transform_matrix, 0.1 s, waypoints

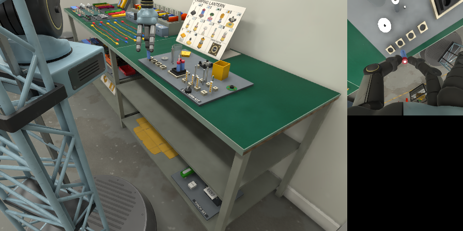R 656 -18 909, -8 -3 -100, -95 -31 8, 12, tips 0 -19 175, 30 126 155, 0 16 177, -30 126 155. Camera -335 -523 1288, 75 27 -60, 36 -93 2
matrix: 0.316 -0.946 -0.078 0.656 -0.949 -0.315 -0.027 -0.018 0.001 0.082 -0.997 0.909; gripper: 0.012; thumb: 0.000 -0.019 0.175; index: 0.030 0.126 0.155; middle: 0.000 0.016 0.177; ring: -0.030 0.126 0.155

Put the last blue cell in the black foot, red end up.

matrix: 0.316 -0.946 -0.078 0.651 -0.949 -0.315 -0.027 -0.028 0.001 0.083 -0.997 0.921; gripper: 0.000; thumb: 0.000 -0.008 0.171; middle: 0.000 0.003 0.172
